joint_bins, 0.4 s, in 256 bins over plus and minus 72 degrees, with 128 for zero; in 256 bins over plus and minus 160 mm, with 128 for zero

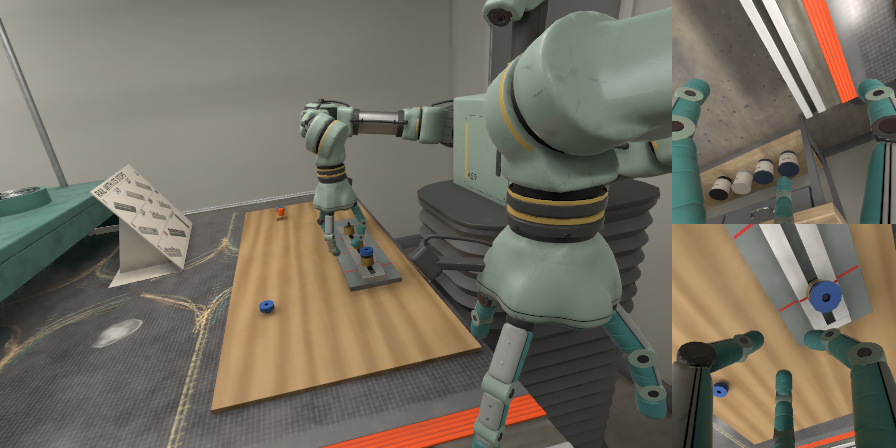R joints 99 22 -93 112 -115 106 117, 419 -48 106, -1 -1 -100, -49 87 0, 45, tips 0 -31 147, 27 15 147, -26 15 146. L joints -3 111 7 115 -101 100 -95, 345 463 175, 0 0 -100, 0 -100 0, 142, tips 0 82 147, 71 -41 147, -71 -41 147. Torso joints 325. Base. Camera 530 668 436, -14 -92 -36, -98 19 -12

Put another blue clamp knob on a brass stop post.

129 115 117 89 136 119 49 80 128 128 128 128 128 128 128 128 128 128 128 128 128 128 128 128 255 128 128 128 128 128 128 128 128 128 128 128 128 128
